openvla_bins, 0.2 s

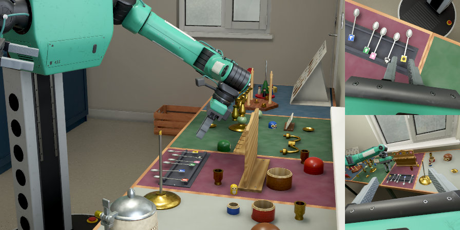R -351 -139 1248, 96 17 22, 14 38 -91, 110. L 89 58 1591, -51 84 21, 6 -21 98, 24. Camera 566, -1 -96 -27

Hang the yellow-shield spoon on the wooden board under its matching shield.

128 128 128 128 128 128 255 126 140 131 136 140 124 55
